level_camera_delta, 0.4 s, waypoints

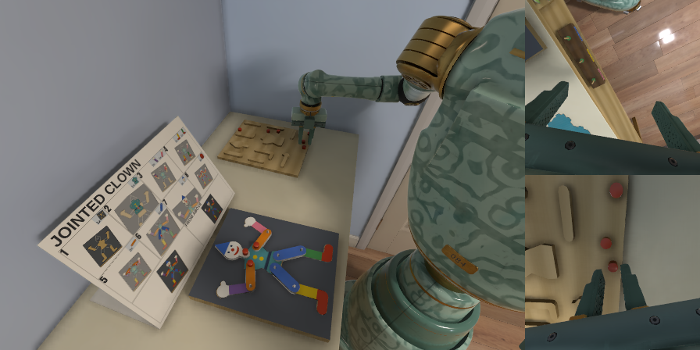R 157 555 762, 0 100 0, 100 0 -7, 23. L 215 425 4, 0 100 0, 53 0 -85, 110. Base. Camera 603, 1 69 72, 100 -1 0

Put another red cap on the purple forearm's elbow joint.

R500521500500500500500 L500500500 B500500500
